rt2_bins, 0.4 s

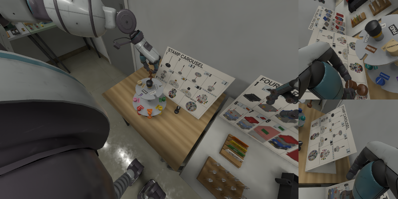R 621 -163 315, 10 -5 -99, 50 87 0, 16, tips 21 33 153, 23 83 154, 9 55 93. L 531 365 220, 16 6 -98, -30 95 1, 6, tips 21 -39 152, 24 -77 154, 9 -55 79. Base. Head 44 57. Camera 186 48 620, 39 38 -84, 69 -72 0

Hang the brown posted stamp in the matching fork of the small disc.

0 128 128 128 128 128 128 221 128 128 128 128 128 128 128 128 128 106 102 151 129 128 136 255 128 128 128 128 128 128 128 128 128 128 128 128 128 128
